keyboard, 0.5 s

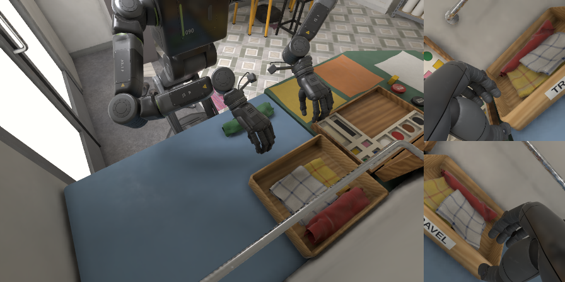R 141 532 361, 19 93 -32, 64 -37 -68, 38, tips 15 20 125, 21 73 126, 4 73 125, -13 74 122, -27 76 109. L 328 531 474, 20 93 -32, -32 37 87, 38, tips 15 -20 125, 21 -73 126, 4 -73 125, -13 -74 122, -28 -76 109. Base. Camera 663, -2 82 57, 100 2 0

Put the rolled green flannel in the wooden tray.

R> a12 f1 w20 i3 j2 z27 thumb 0 -16 0 index 0 16 0 middle 0 16 0 ring 0 15 0 little 0 15 -1 L> a15 f1 w17 i2 j1 z28 thumb 0 17 0 index 0 -17 0 middle 0 -17 0 ring 0 -16 0 little 0 -16 -1
